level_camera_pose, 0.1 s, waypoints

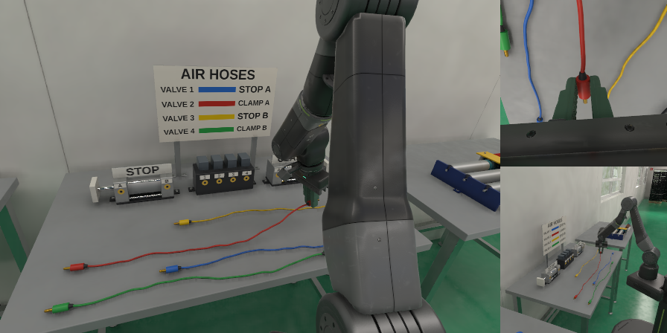R 217 474 692, 21 97 14, -56 0 83, 15. Base. Camera 1423, 4 47 88, 100 -7 0
R554619423521597514444500583015 B500500500

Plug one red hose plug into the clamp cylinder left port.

R550617434516596520422500563000 B501501500
